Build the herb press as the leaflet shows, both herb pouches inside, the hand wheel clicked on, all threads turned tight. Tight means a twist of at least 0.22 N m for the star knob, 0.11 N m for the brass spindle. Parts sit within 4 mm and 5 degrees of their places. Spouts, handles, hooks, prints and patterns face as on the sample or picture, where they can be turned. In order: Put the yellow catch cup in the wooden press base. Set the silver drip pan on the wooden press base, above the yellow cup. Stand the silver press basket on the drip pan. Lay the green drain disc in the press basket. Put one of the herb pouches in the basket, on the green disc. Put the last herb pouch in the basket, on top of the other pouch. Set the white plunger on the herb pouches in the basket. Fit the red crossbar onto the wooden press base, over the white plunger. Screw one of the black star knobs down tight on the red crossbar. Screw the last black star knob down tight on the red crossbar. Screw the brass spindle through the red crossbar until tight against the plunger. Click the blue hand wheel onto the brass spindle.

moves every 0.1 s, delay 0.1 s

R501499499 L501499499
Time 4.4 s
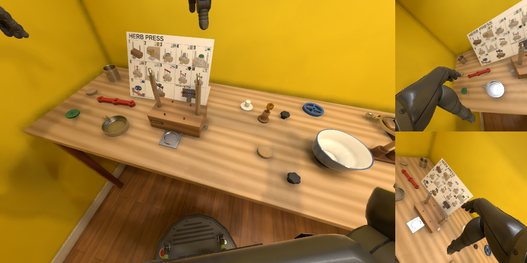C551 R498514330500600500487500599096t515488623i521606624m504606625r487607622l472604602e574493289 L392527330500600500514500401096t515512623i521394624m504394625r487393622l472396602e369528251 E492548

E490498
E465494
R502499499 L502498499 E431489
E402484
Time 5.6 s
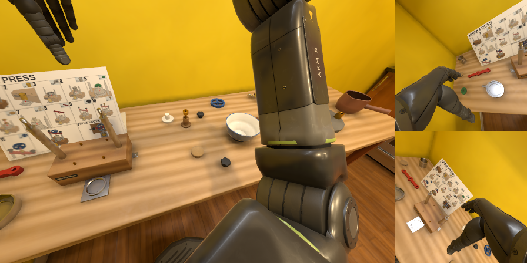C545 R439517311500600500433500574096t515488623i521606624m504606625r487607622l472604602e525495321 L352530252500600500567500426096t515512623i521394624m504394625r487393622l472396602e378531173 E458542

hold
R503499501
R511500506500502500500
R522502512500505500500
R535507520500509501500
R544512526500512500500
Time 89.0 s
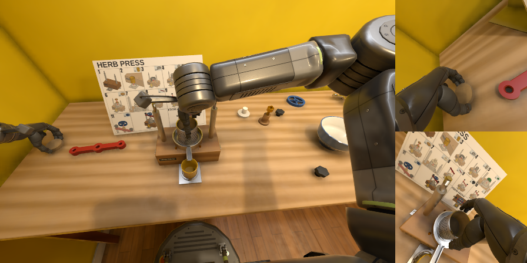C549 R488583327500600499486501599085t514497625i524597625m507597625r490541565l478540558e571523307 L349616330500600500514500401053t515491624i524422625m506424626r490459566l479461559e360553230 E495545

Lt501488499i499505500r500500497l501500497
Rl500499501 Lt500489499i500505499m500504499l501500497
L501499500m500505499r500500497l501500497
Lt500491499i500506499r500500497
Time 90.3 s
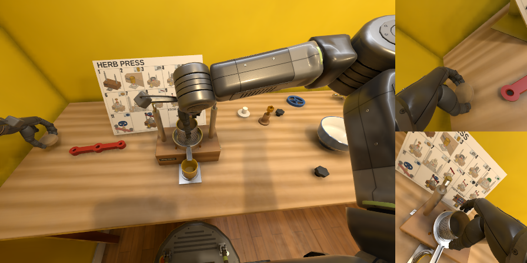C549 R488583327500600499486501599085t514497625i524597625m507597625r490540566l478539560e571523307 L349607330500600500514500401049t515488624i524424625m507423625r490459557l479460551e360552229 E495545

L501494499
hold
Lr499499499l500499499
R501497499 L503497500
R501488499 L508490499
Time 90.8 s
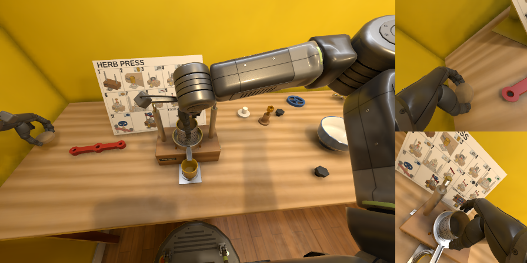C549 R488583327500600499486501599085t514497625i524597625m507597625r490540566l478539560e571523307 L349604330500600500514500401049t515488624i524424625m507423625r490458556l478458551e360551229 E495545

R502479502 L516482499
R505474514 L528475498
R510477528 L539471498
R520487537 L545469499
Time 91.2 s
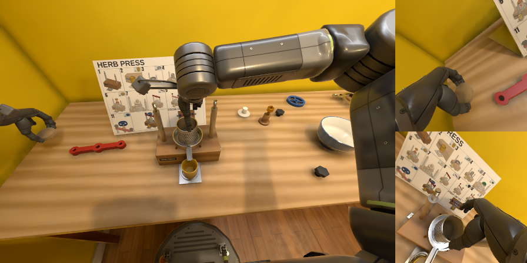C549 R489575331500600499486501599085t514497625i524597625m507597625r490540566l478539560e572521306 L357597330500600500514500401049t515488624i524424625m507423625r489458556l478458550e360551228 E495545

R529497541e522507496 L548469499
R536504540e525510495 L548470499
R540504537e529511493 L549470498t502490500r500499500
R542506533e527513493 L548471498
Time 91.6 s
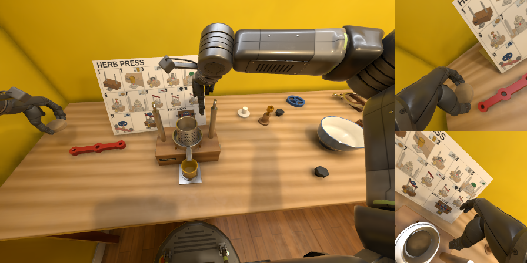C549 R501575347500600499486501599085t514497625i524597625m507597625r490540566l478539560e581523304 L376585330500600500514500401049t515488624i524424625m507423625r489458556l478458550e360549230 E495545

R543505531e528513491 L549471498
R545507530501500500500e527513490 L549473498
R545507529e523510490 L549473498
R546509527 L550472498
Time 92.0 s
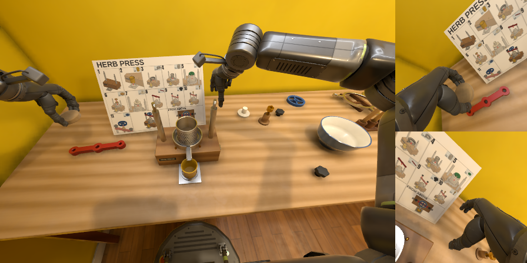C549 R518577361500600499485501599085t514497625i524597625m507597625r490540566l478539560e592529300 L396574329500600500514500401049t516488625i524424625m507423625r490457556l478458550e361547237 E495545

R546510526 L551474498e511485531
R547510525 L551474498e513481532
R547512524501500501500 L552475497t500490499e515481534
R547518522 L552478497e519481536
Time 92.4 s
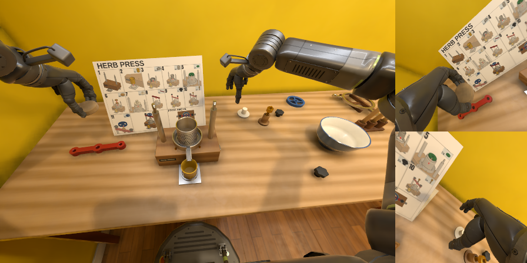C549 R537582372500600499485501599085t514497625i524597625m507597625r490540566l478539560e600533296 L416564329500600500514500401049t516488625i524424625m507423625r490457556l478458550e365541250 E495545

R544520521 L552477498
R537528517 L551480498
R529531513 L552481498
R517529507 L553484498
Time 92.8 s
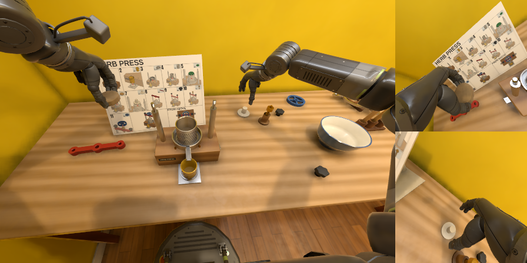C549 R554592380499600500485500599085t514497625i524597625m507597625r490540566l478539560e605540293 L437555328500600500514500401049t515488625i524424625m507423625r490457556l478458550e373532265 E495545

R506522502 L553485497e536477532
R500512499 L553488497e538477529
L553492497
L554500497
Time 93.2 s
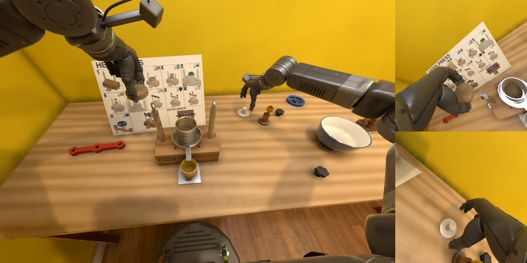C549 R557600381500600500485500599085t514497625i524597625m507597625r490540566l478539560e606544293 L459550328500600500514500401049t515488625i524424625m507423625r490457556l478458550e388524278 E495545

L553507498
R499499499 L548519498
L541529498e533503519
L529539498
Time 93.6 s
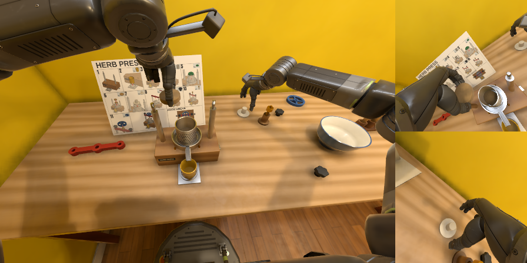C549 R556601381500600500485500599085t514497625i524597625m507597625r490540566l478539560e606544293 L480555327499600500514500401049t515488625i524424625m507423625r490457556l478458550e405520289 E495545

L517543498
L506538498
R499498499 L501527499
L499512499
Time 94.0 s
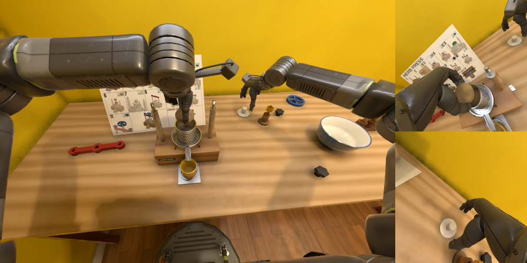C549 R556601381500600500485500599085t514497625i524597625m507597625r490540566l478539560e606544293 L487571327500600500514500401049t515488625i524424625m507423625r490457556l478458550e412526294 E495545

L499504498
hold
hold
hold
Lt499490499
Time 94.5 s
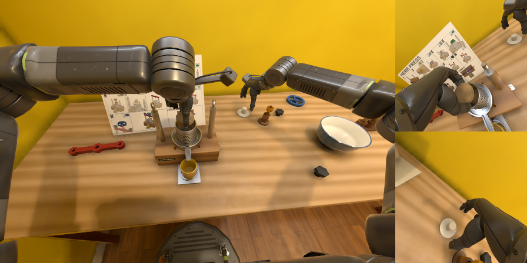C549 R557601381499600500485500599085t514497625i524597625m507597625r490540566l478539560e606544293 L487574327500600500514500401049t515488625i524424625m507423625r490457556l478458550e411528295 E495545

R498499499 L498499499
R497498499 L497499499
hold
hold
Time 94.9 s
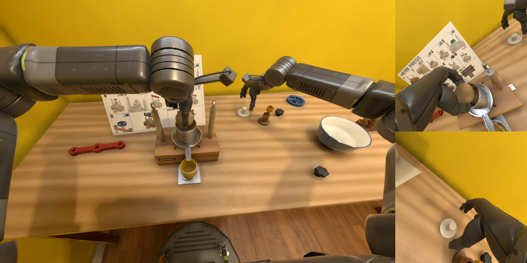C549 R556601381500600500485500599085t514497625i524597625m507597625r490540566l478539560e606544293 L487574327500600500514500401049t514488625i524424625m507423625r490457556l478458550e411528295 E495545

hold
L499504499500499500500
L499508498
L499509498
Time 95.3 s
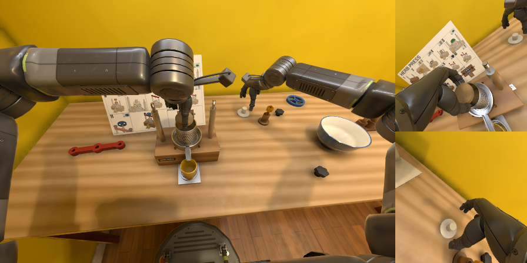C549 R556600381500600500485500599085t514497625i524597625m507597625r490540566l478539560e606544293 L487575327500600500515500401049t514488625i524424625m507423625r490457556l478458550e411529295 E495545

L499507499t502490499
hold
R499499498
hold
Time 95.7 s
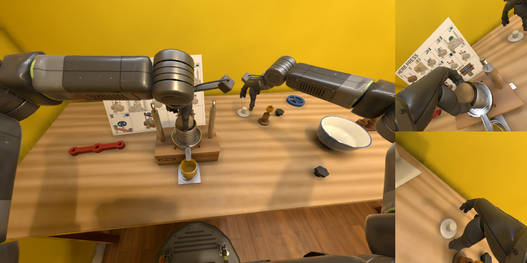C549 R556600381500600500485500599085t514497625i524597625m507597625r490540566l478539560e606544293 L487578327500600500515500401049t515488625i524424625m507423625r490457556l478458550e411530296 E495545

hold
Lt500493499i499504499m500503499
Lt500498500i500501500m500501500
Lt500501500i500499500m500499500
Lt500501500i500498500m500498500
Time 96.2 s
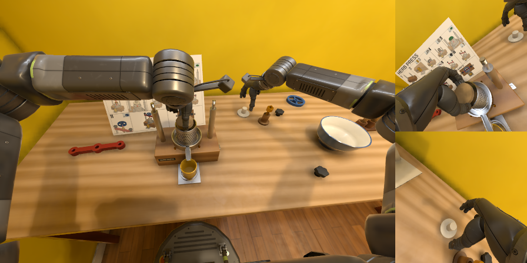C549 R556601381500600500485500599085t514497625i524597625m507597625r490540566l478539560e606544293 L487578327500600500515500401051t515489624i524424625m507423626r490457556l478458550e411530296 E495545

Lt500501500i500498500m500498500
Lt500502500i500498500m500497500
Lt500505500i500492500m500492500r500501502l500501501
Lt500510500i500487500m500488500r500502506l501502505
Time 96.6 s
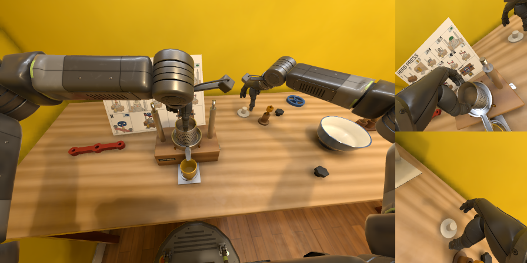C549 R556601381500600500485500599085t514497625i524597625m507597625r490540566l478539560e606544293 L487578327500600500515500401055t515491624i524421625m507420626r490457556l478458550e411530296 E495545

Lt500510500i500487500m500488500r500501504l500502504
Lt500506500r501503504l501501506
Lr500502504l501501504
Ll501501504
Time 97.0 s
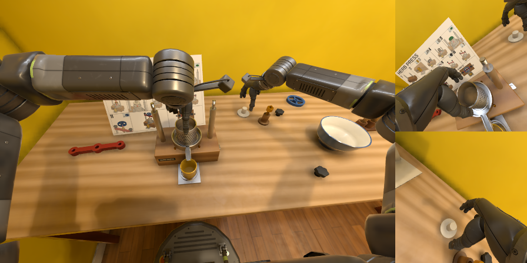C549 R556601381500600500485500599085t514497625i524597625m507597625r490540566l478539560e606544293 L487578327500600500515500401079t515501624i524407625m507407626r490460562l478460556e411530296 E495545

Lt500499500i500499500r500500502l500500502
Lr500500502
Lr500499502
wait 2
R500501498t501504500i500494500m500495500
R500503497500500499500
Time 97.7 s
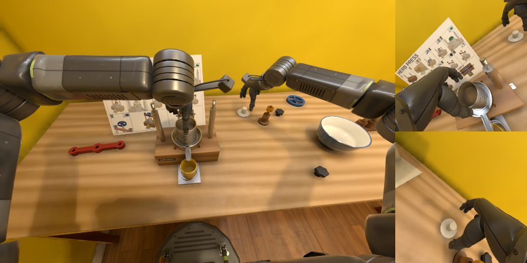C549 R556601381500600500485500599085t514497625i524597625m507597625r490540566l478539560e606544293 L487578327500600500515500401079t515500624i524406625m507407626r490460566l478461559e411530296 E495545

R500505497t500504500i500494500m500495500
R499505498t500504500i500494500m500495500
R499505499t500504500i500494500m500495500
R499504499t500504500i500494500m500495500
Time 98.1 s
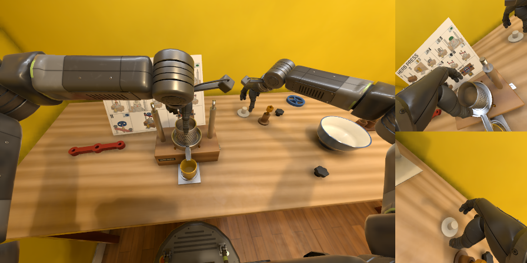C549 R556603381500600500485500599073t515502625i524589625m507591625r490540566l478539560e606545293 L487578327500600500515500401079t515500624i524406625m507407626r490460566l478461559e411530296 E495545

R500504499t500504500i500495500m500495500
R500504499t500504500i500495500m500495500
R499504499t500504500i500495500m500495500
R499504499t500504500i500495500m500495500
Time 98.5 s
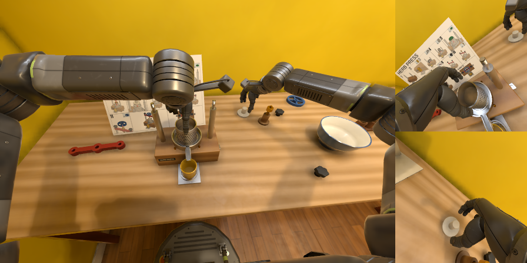C549 R556605381500600500485500599061t515507625i524582625m506584625r490540566l478539560e606546293 L487578327500600500515500401079t515500624i524406625m507407626r490460566l478461559e411530296 E495545

R499504499t500504500i500495500m500495500
R499504499t500504500i500495500m500495500
R499503499t500504500i500495500m500495500
R499503499t500504500i500495500m500495500e498498502
